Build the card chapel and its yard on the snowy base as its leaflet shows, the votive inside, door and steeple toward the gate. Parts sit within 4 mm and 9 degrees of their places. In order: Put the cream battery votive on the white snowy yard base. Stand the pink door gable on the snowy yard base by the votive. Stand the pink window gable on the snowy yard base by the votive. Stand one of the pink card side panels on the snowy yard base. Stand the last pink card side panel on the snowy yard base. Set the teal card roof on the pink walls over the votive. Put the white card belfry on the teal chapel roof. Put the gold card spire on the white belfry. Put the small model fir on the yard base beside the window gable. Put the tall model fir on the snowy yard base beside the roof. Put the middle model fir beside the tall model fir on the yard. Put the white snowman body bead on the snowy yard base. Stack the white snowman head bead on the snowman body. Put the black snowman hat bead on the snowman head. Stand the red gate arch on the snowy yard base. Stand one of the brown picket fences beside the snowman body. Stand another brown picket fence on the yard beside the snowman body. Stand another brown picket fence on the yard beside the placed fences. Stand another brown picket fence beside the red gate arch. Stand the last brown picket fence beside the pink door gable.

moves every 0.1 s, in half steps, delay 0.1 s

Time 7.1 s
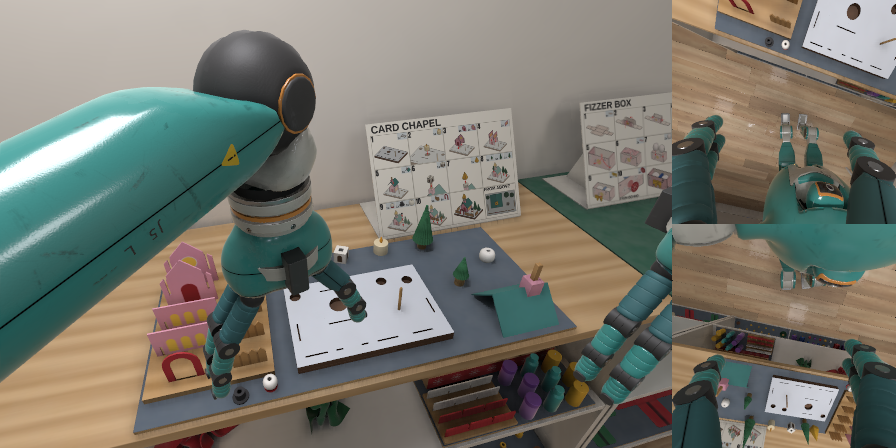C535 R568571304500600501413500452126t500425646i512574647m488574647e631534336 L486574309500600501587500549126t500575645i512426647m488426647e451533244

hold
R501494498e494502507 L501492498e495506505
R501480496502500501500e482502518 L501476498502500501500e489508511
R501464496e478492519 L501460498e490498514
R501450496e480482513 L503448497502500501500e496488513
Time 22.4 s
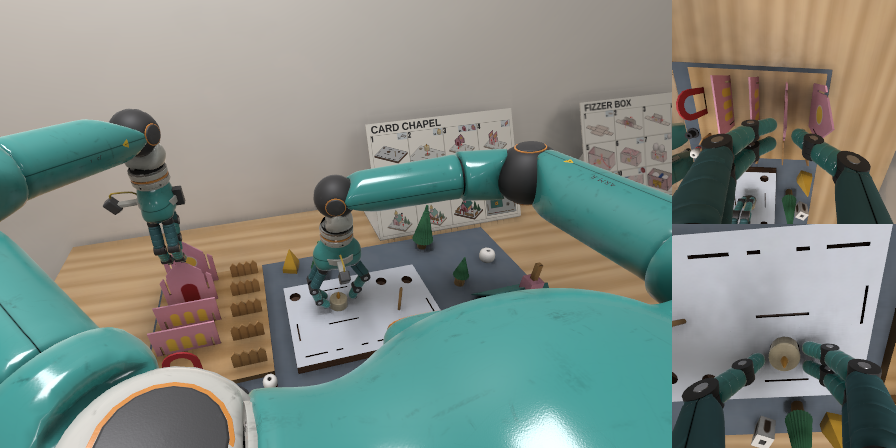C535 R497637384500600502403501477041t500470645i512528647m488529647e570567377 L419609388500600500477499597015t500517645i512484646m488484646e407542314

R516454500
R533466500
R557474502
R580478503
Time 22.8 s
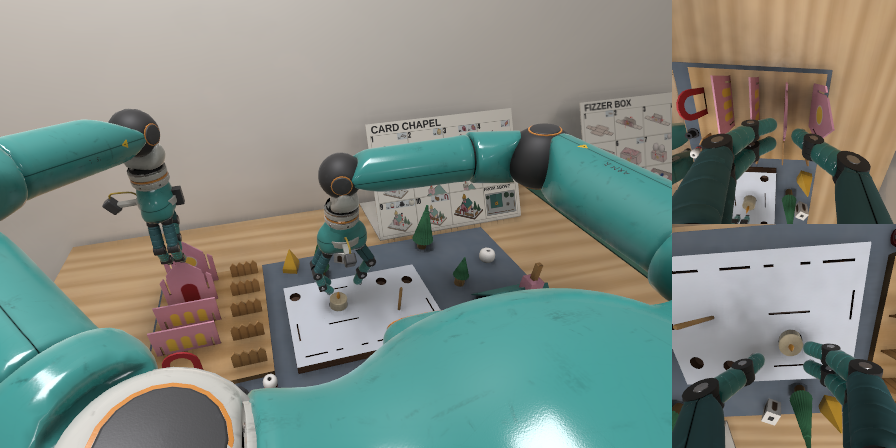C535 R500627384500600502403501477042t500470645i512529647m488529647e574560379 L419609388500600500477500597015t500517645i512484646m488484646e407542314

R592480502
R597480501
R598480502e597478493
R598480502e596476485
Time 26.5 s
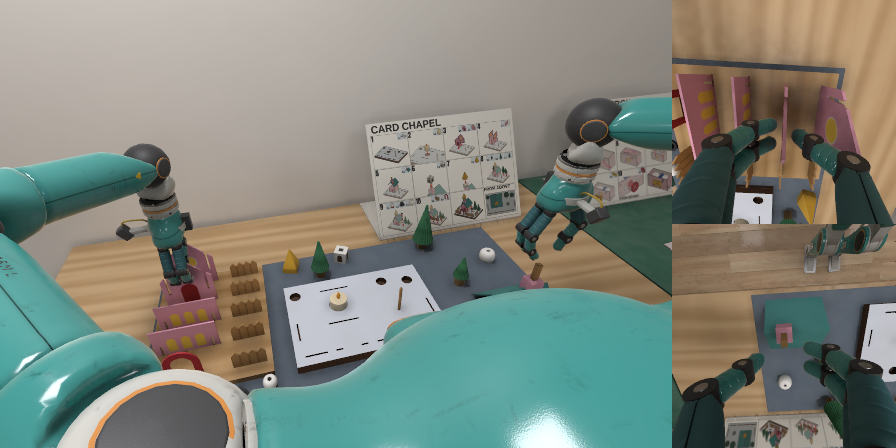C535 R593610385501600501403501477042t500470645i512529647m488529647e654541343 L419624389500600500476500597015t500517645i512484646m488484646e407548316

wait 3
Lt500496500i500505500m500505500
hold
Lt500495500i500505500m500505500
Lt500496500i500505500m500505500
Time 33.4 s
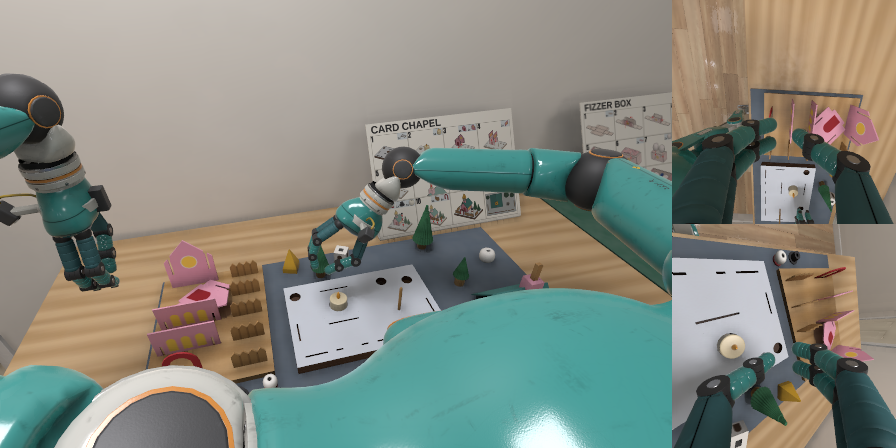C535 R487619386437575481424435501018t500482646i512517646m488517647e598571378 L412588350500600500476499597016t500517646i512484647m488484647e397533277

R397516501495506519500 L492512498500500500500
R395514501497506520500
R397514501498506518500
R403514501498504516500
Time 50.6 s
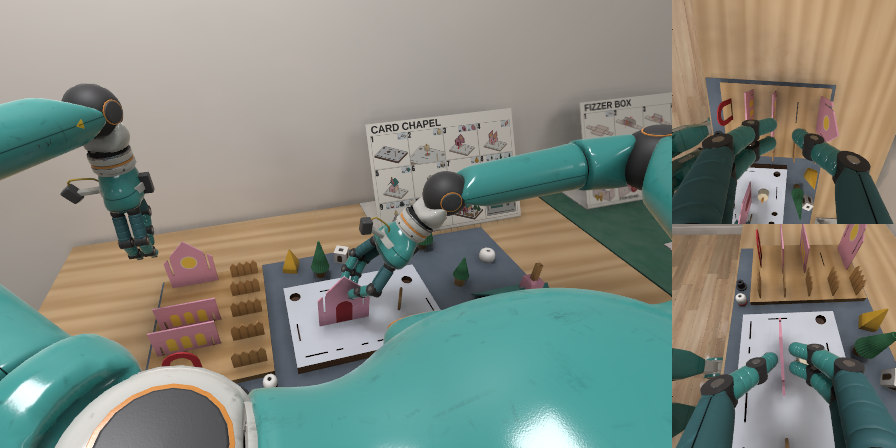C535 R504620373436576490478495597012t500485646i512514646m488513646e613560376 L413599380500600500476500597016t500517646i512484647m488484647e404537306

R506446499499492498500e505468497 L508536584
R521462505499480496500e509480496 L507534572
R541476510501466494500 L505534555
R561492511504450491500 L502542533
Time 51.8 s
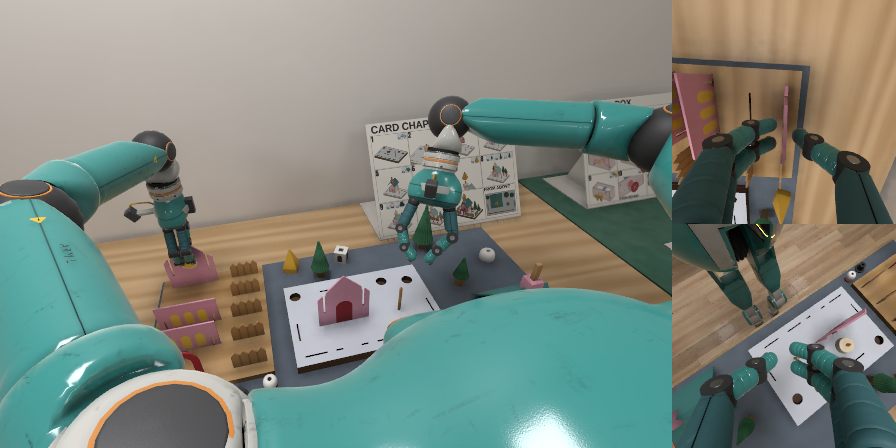C535 R536607377485589457404496526013t500484646i512514647m488515647e614554375 L415624403499600500476500597016t500517646i512484647m488484647e417554329

R558500508517428498500
R558500506516428500500e514486493
R558500506516428502500e523484489
R558500506516428504500e534488486
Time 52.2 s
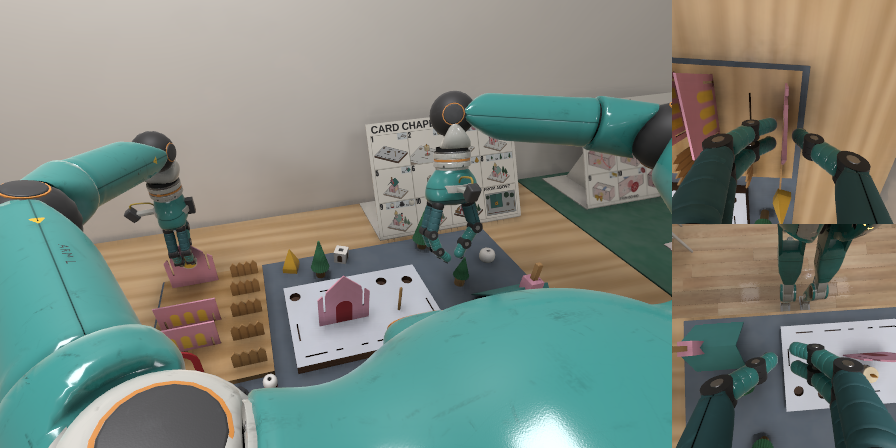C535 R549607379507594467404497471013t500484646i512514647m488515647e615552375 L415624403499600501476499597016t500517646i512484647m488484647e417554329

R559502504515428508500e546492480
R563500505514428510500
R565498506512430511500
R566502506509430513500
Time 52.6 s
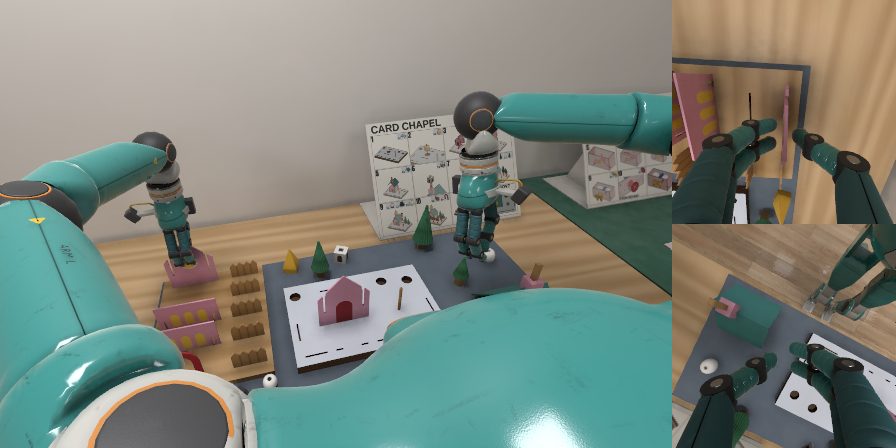C535 R563607381515598485434499425013t500484646i512514647m488515647e625550370 L415624403499600500476499597016t500517646i512484647m488484647e417554329

R570502509507428514500
R576500508507428514500
R580500509504430516500
R574502510503440513500
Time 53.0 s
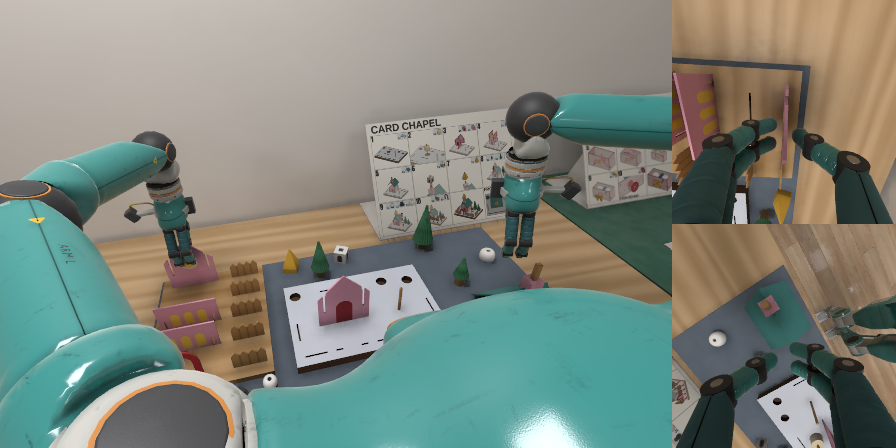C535 R578607383510600498482500402013t500484646i512514647m488515647e642548358 L415624403499600501476499597016t500517646i512484647m488484647e417554329

R564506509501452511500
R544512507501466506500
R524516504499478504500
R510512500500488502500
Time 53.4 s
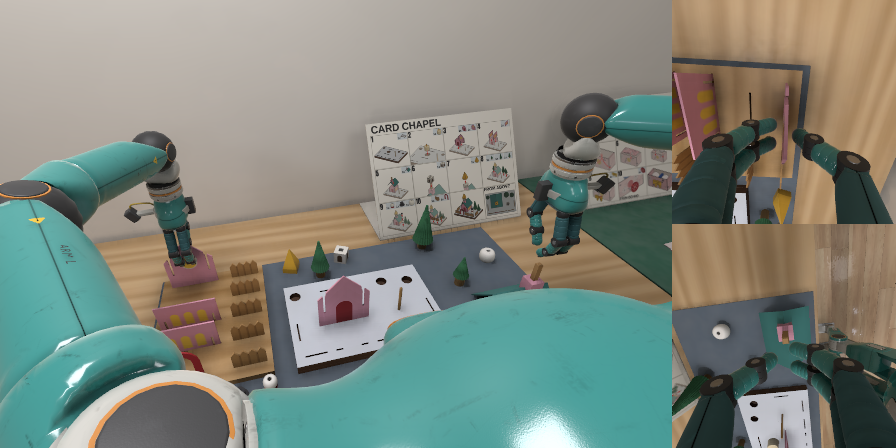C535 R592608385502600501519501402013t500484646i512514647m488515647e653545345 L416624403499600501476499597016t500517646i512484647m488484647e417554329

hold
hold
hold
hold
Lt500495500i500506500m500506500
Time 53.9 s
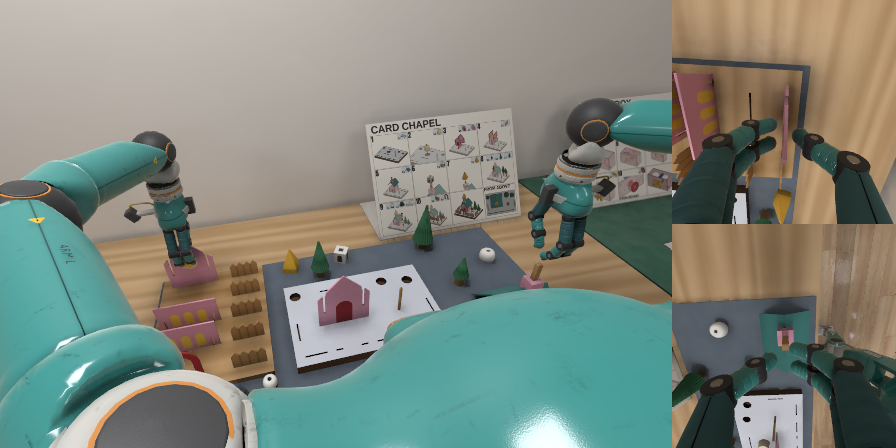C535 R593610385501600501524501403013t500484646i512514647m488515647e654545343 L415624403499600501476499597016t500517646i512484647m488484647e417554329

hold
Lt500495500i500506500
Lt500495500i500506500m500506500
Lt500495500i500506500m500506500
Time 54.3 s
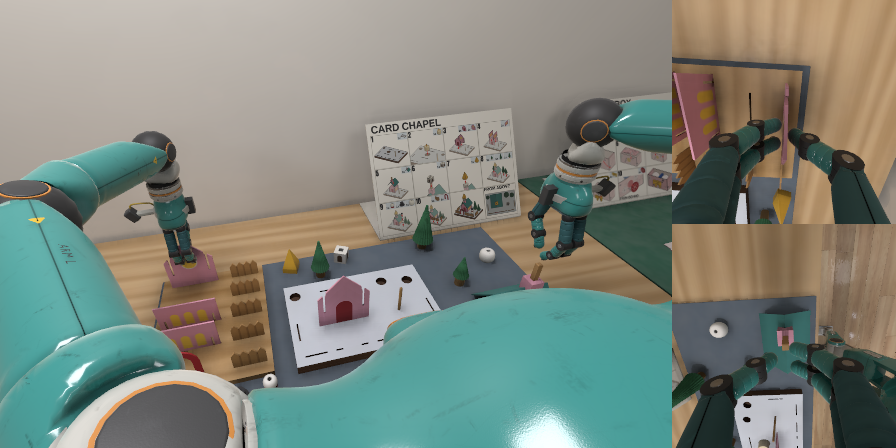C535 R593610385501600501524501403013t500484646i512514647m488515647e654545343 L415624403499600501476499597005t500512646i512490647m488490647e417554329

Lt500495500i500505500m500506500
Lt500499499i500502499m500502499
Lt500493496i500505497m500505497
L500494500t500488494i500509495m500509495
L500484500t500484492i500512494m500511494
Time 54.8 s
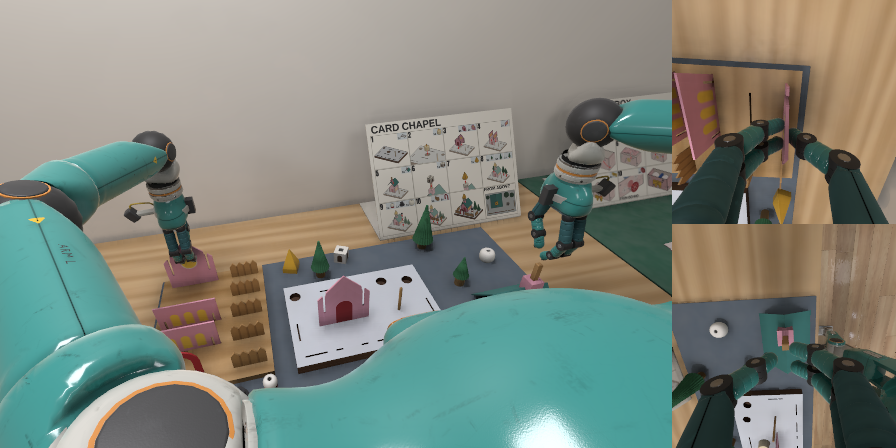C535 R593610385501600501524501403013t500484646i512514647m488515647e654545343 L415624403499600500476499597000t500510646i512493647m488493647e417554329

R500500500 L502468500t500485493i500511495
L506456501
L519450498
L538450497
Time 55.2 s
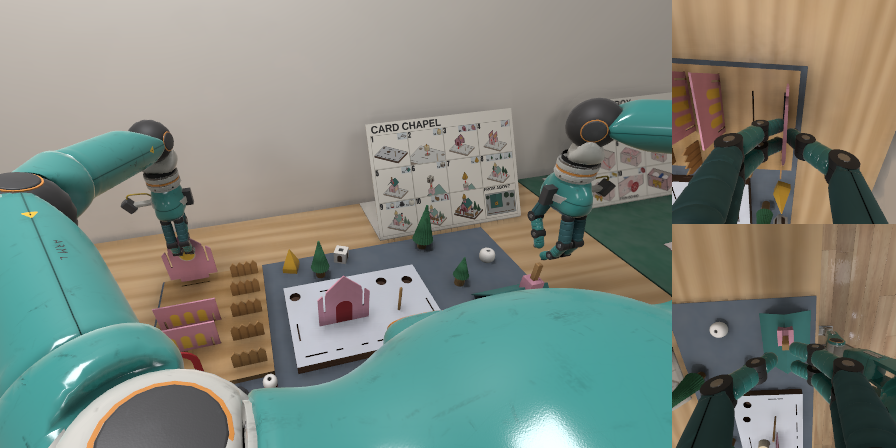C535 R593610385501600501524501403013t500484646i512514647m488515647e654545343 L416617403499600501476499597000t500509645i512494646m488494646e417551328

L559458494
L580468491498500500500e510468502
L596478488
L606488489498500500500
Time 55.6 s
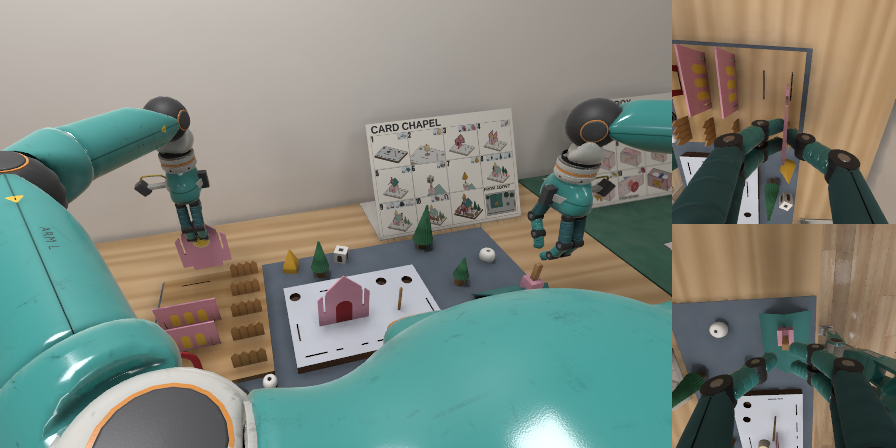C535 R593610385501600501524501403013t500484646i512514647m488515647e654545343 L428608402499600500476500597000t500509645i512494646m488494646e418544328

L606496489
L605496491497500497500
L606496489
L608496489
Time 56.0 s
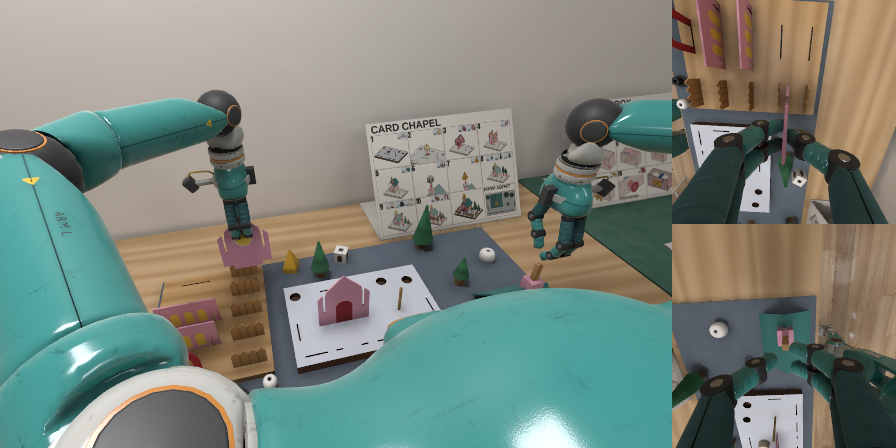C535 R593610385501600501524501403013t500484646i512514647m488515647e654545343 L452606399500600499476501597000t500509645i512494646m488494646e423541331

L608496489498500500500
L606500489
L599508489
L589518491499500498500
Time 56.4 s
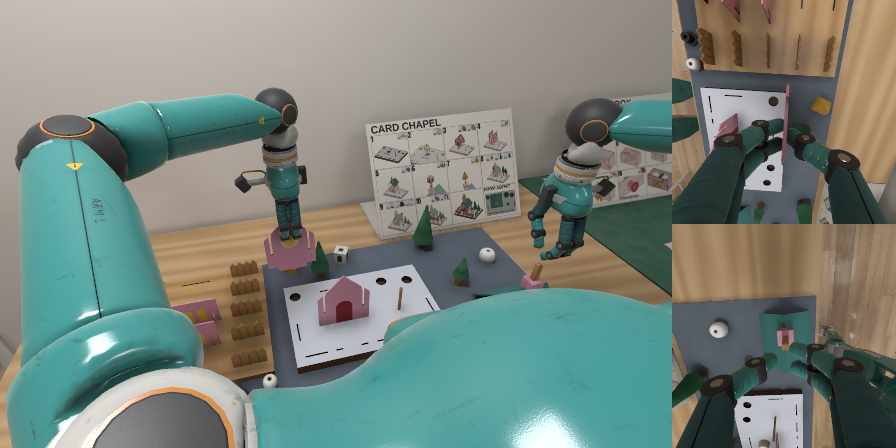C535 R593610385501600501524501403013t500484646i512514647m488515647e654545343 L475606397500600498476502597000t500509645i512494646m488494646e432540338

L572530493
L551540494e531514518
L528542496
L513536499
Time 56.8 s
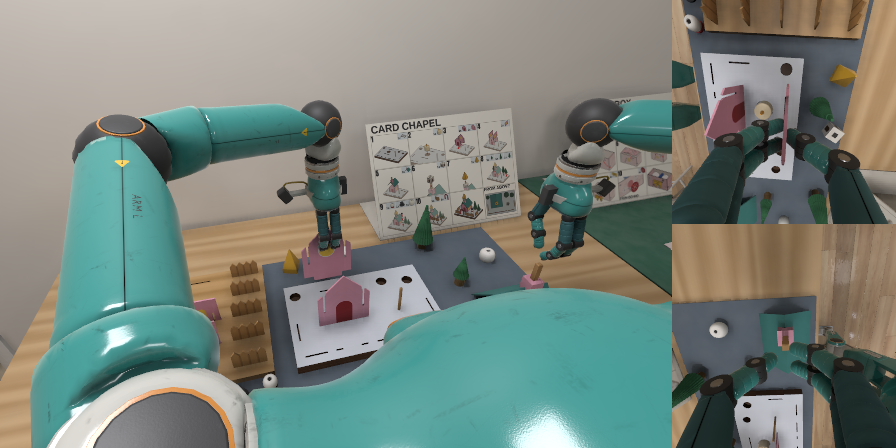C535 R593610385501600501524501403013t500484646i512514647m488515647e654545343 L492612395501600497476503597000t500509645i512494646m488494646e441542343

L504524499
L500510500
hold
hold
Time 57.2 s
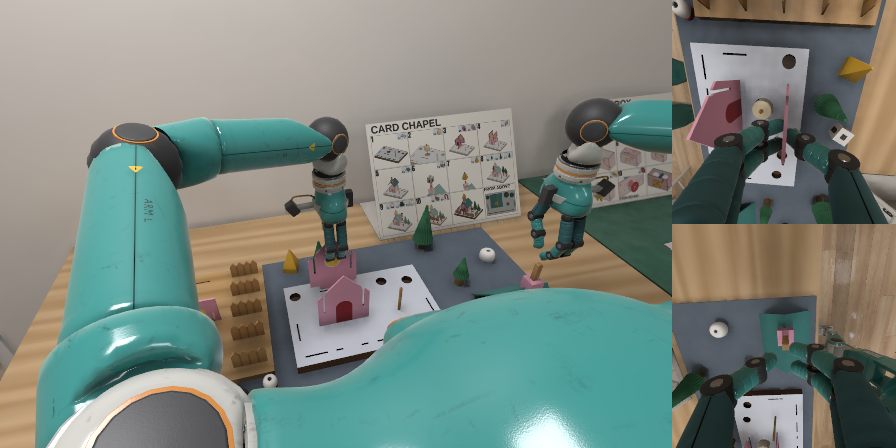C535 R593610385501600501524501403013t500484646i512514647m488515647e654545343 L494617395501600497476503597000t500509645i512494646m488494646e442545344

hold
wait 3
L500502500500500502500
L500504502499502504500
L501506502
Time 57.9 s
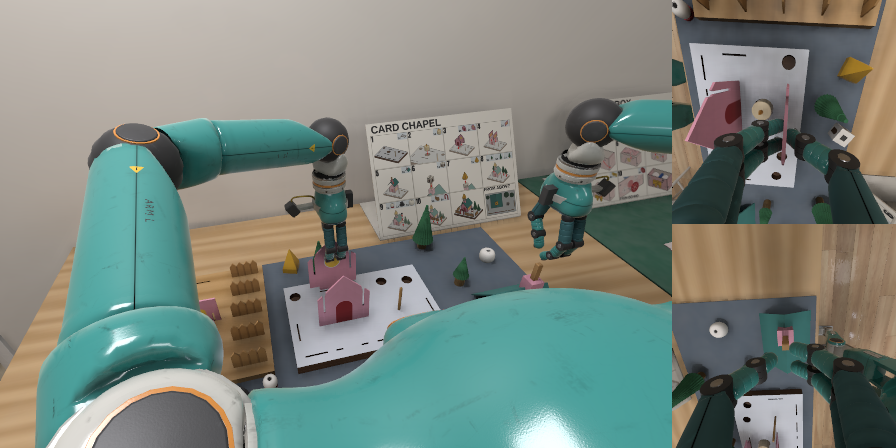C535 R593610385501600501524501403013t500484646i512514647m488515647e654545343 L493618395500600497476503597000t500509645i512494646m488494646e442545344

L502506500
L500506500
L500508500
L500514500
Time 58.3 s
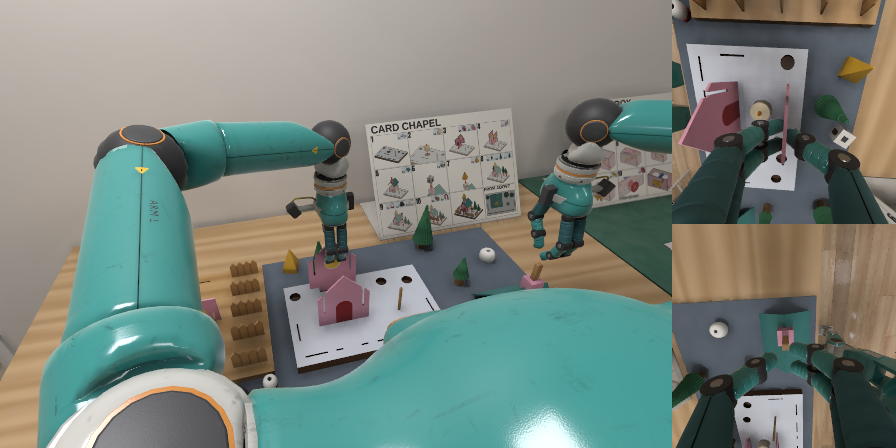C535 R593610385501600501524501403013t500484646i512514647m488515647e654545343 L493619395499600497476503597000t500509645i512494646m488494646e443546345

L500518498
L499520498
hold
L500498502500500500500
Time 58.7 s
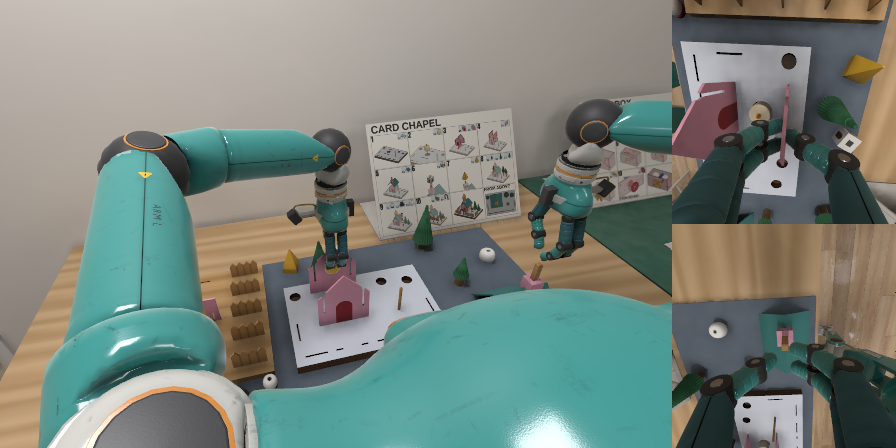C535 R593610385501600501524501403013t500484646i512514647m488515647e654545344 L493622395499600496476503597000t500508645i512494647m488494646e443548345

hold
hold
Lt500493497i500506497m500505498
Lt500501500i500501500m500501500
Lt500502500i500498500m500499500
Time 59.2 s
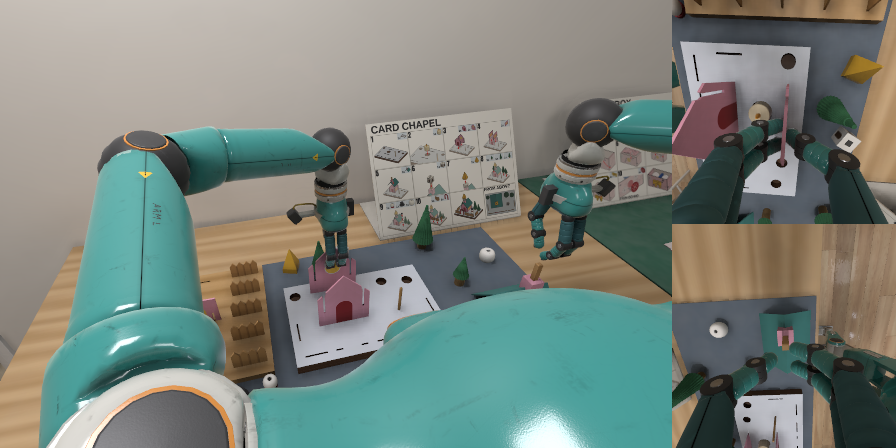C535 R593610385501600501524501403013t500484646i512514647m488515647e654545343 L493622395499600496476504597000t500509645i512493647m488493646e443547345

Lt500503500i500497500m500497500
Lt500503500i500496500m500496500
Lt500506500i500492500m500493500
Lt500505500
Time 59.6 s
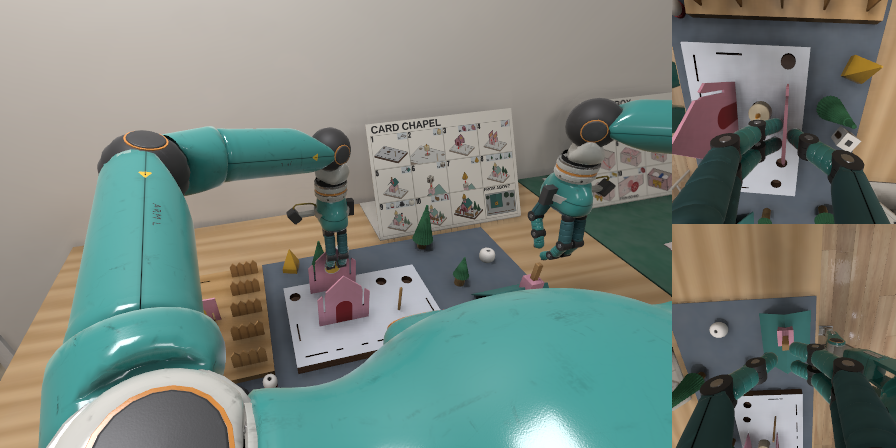C535 R593610385501600501524501403013t500484646i512514647m488515647e654545343 L493622395499600496476504597005t500512645i512490647m488490646e443547345

Lm500495500
hold
hold
L500492500
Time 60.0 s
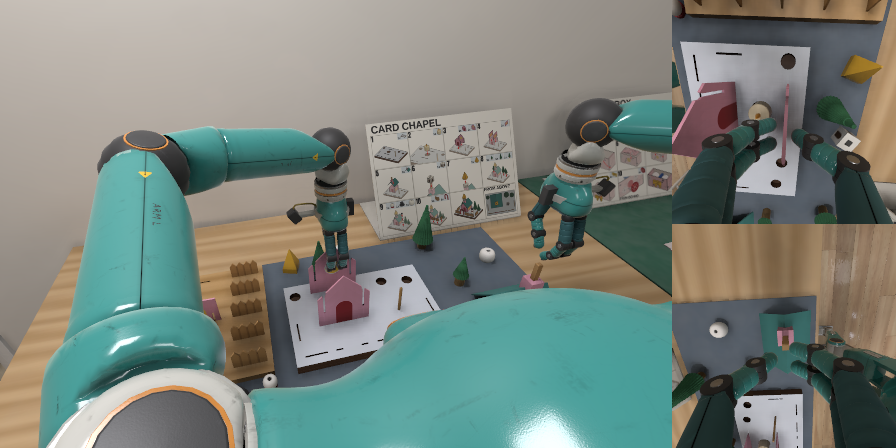C535 R593610385501600501524501403013t500484646i512514647m488515647e654545343 L493622395499600496476504597015t500517645i512484647m488485646e443547345

L500476500
L500458500
L500442500
L498442500500504500500
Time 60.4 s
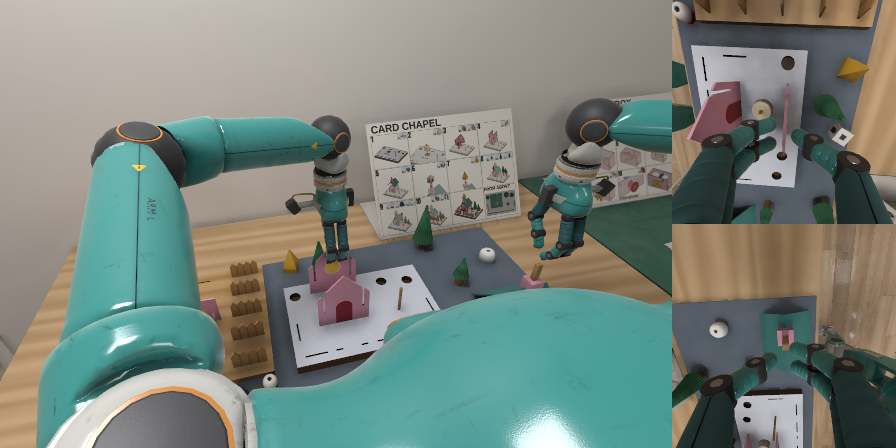C535 R593610385501600501524501403013t500484646i512514647m488515647e654545343 L493615395499600496476503597015t500517645i512484647m488484646e443545344

L492454498500510500500
L477474494498524500500
L458490488500540500500
L443504482500556500500
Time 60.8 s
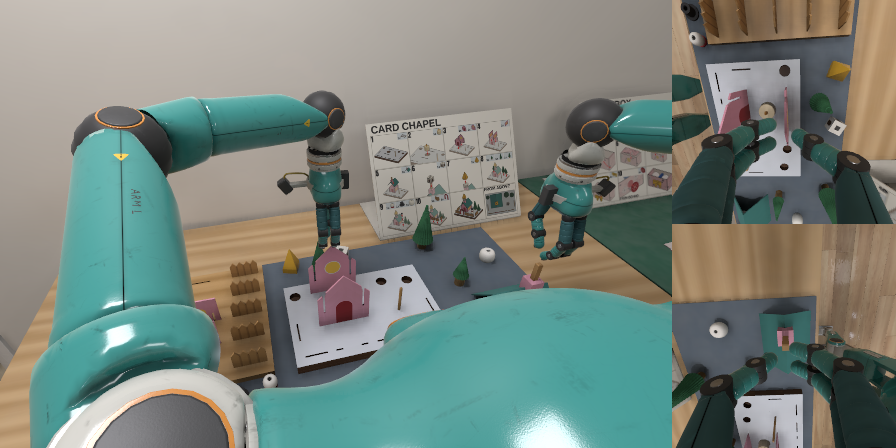C535 R593610385501600501524501403013t500484646i512514647m488515647e654545343 L490607394499600496490504599015t500517645i512484647m488484646e441540342

L437510480500568500500
L436514482500572500500
L441512481499574498500
L445512482498574500500
